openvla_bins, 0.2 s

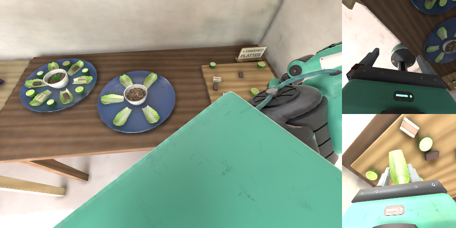R 460 -51 705, 0 53 85, -93 -30 19, 49. L -514 -37 367, 0 53 85, 76 -55 34, 110. Head -40 58. Camera 643, 0 -53 -85

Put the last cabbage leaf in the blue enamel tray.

113 123 125 130 134 137 108 128 128 128 128 128 128 255 128 128
